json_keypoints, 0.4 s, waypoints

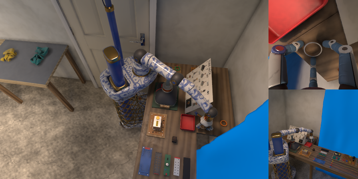R 278 -616 16, 2 -3 -100, 98 -20 2, 58, tips 0 -37 146, 32 18 146, -32 19 146. Base. Camera -348 -826 1366, 19 50 -84, 88 -47 -8
{"arm": {"points": [275.8, -612.3, 135.7, 239.7, -608.6, 14.8, 316.3, -623.9, 16.7], "thumb": [0.0, -37.3, 146.1], "index": [31.8, 18.2, 146.2], "middle": [-32.1, 18.9, 146.3]}, "base": [0.0, 0.0, 0.000]}

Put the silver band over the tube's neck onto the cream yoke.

{"arm": {"points": [276.0, -613.4, 135.8, 246.7, -610.3, 15.1, 309.4, -622.2, 16.5], "thumb": [0.0, -30.8, 145.7], "index": [22.1, 13.0, 145.3], "middle": [-23.9, 13.4, 145.4]}}
